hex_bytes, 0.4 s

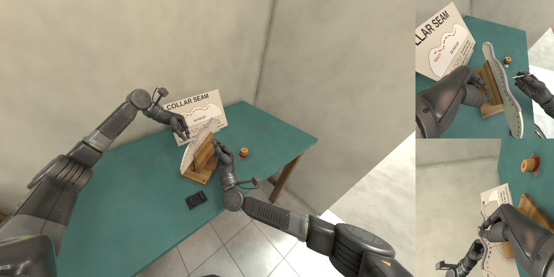R 23 392 436, -58 -62 54, 41 35 84, 0, tips 15 39 126, 17 51 126, 6 43 71, -10 41 63, -21 39 56. L -102 398 483, 46 76 -46, -42 -27 -87, 1, tips 15 -35 124, 16 -59 126, 6 -44 74, -9 -40 66, -21 -39 59. Base. Head 14 35. Camera 578, -1 65 76, 100 2 0

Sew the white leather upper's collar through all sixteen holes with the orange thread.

7937988537CE897847FFF800800800800800800800800800800800800800800800800800800800800800FC6800800800800800800800800800800800800800800800800800800800800
